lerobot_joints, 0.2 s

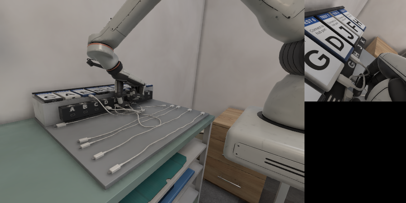R joints -23 42 90 -64 84 108, 636 82 38, -1 -6 -100, 2 -100 6, 0, tips 23 55 153, 26 81 156, 9 61 98, -14 59 87, -30 57 79. Torso joints 507. Base. Camera 122 526 254, 62 -74 -27, -76 -65 5
{"j1.pos": -22.5, "j2.pos": 42.0, "j3.pos": 89.6, "j4.pos": -63.8, "j5.pos": 84.3, "j6.pos": 107.9, "grip.pos": 0, "thumb_x.pos": 22.5, "thumb_y.pos": 54.9, "thumb_z.pos": 152.6, "index_x.pos": 26.1, "index_y.pos": 80.9, "index_z.pos": 156.1, "middle_x.pos": 9.0, "middle_y.pos": 60.9, "middle_z.pos": 98.0, "ring_x.pos": -14.4, "ring_y.pos": 59.0, "ring_z.pos": 86.7, "little_x.pos": -30.4, "little_y.pos": 56.7, "little_z.pos": 78.9, "t1.pos": 507.4, "forward.pos": 0.0, "left.pos": 0.0, "turn_left.pos": 0.0}

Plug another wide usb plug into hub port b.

{"j1.pos": -22.4, "j2.pos": 42.4, "j3.pos": 88.7, "j4.pos": -63.9, "j5.pos": 84.7, "j6.pos": 107.1, "grip.pos": 4, "thumb_x.pos": 25.1, "thumb_y.pos": 45.8, "thumb_z.pos": 155.1, "index_x.pos": 25.2, "index_y.pos": 85.6, "index_z.pos": 156.2, "middle_x.pos": 8.9, "middle_y.pos": 61.4, "middle_z.pos": 103.7, "ring_x.pos": -14.5, "ring_y.pos": 58.4, "ring_z.pos": 89.0, "little_x.pos": -29.6, "little_y.pos": 55.9, "little_z.pos": 83.9, "t1.pos": 507.4, "forward.pos": -0.1, "left.pos": 0.0, "turn_left.pos": 0.0}
